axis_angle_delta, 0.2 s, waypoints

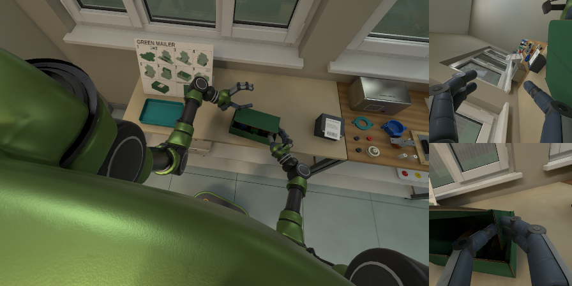R 578 -83 118, 91 34 -22, 31 -94 -16, 0, tips 0 -8 145, 12 5 145, -12 8 146. L 606 99 251, 42 -90 15, -19 -25 -95, 80, tips 0 49 145, 12 -48 147, -12 -49 146. Base. Camera 85 25 909, 35 17 -92, 43 -90 0

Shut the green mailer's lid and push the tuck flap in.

right position: 0.0 0.1 -0.2; rotation: -0.08 0.83 0.56 0.4; thumb: 0.0 2.2 -1.3; index: 0.0 -1.5 -0.6; middle: 0.0 -1.8 -0.9
left position: 4.1 -2.7 -5.5; rotation: 0.66 -0.54 -0.51 30.2; gripper: 8.0; thumb: 0.0 0.0 0.0; index: 0.0 -0.1 -0.1; middle: 0.0 0.0 0.0
base: 0.0 0.0 0.0
